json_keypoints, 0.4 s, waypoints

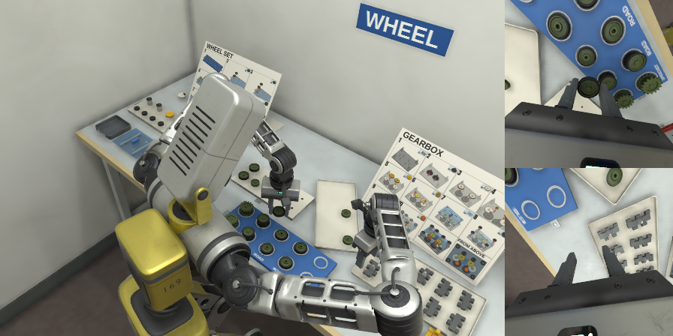R 416 -265 121, 0 0 -100, 100 5 0, 48. L 347 26 92, 0 0 -100, -72 70 0, 39. Base. Camera -215 -588 1045, 44 59 -68, 80 -60 0
{"right": {"points": [416.0, -264.9, 241.2, 381.7, -266.7, 121.3, 450.1, -263.6, 121.2]}, "left": {"points": [346.9, 26.0, 212.3, 326.1, 46.8, 92.3, 368.2, 5.9, 92.3]}, "base": [0.0, 0.0, 0.000]}

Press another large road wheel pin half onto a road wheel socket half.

{"right": {"points": [416.1, -264.7, 241.2, 381.8, -266.5, 121.2, 450.2, -263.4, 121.2]}, "left": {"points": [330.6, -8.6, 191.7, 313.2, 8.0, 71.6, 348.3, -26.0, 71.8]}}
